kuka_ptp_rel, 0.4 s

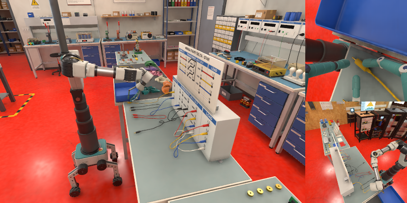R joints 81 12 -101 77 121 -83 75, 441 67 846, -59 16 -79, 76 -22 -61, 27, tips 0 -20 200, 17 10 200, -17 10 200. Torso joints 394. Base. Camera 248 -1415 1619, 24 85 -48, 96 -28 -1

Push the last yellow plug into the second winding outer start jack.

PTP_REL {A1 -1.96, A2 -0.65, A3 -0.40, A4 -1.32, A5 -1.39, A6 0.88, A7 -0.85}
GRIP(27.5)
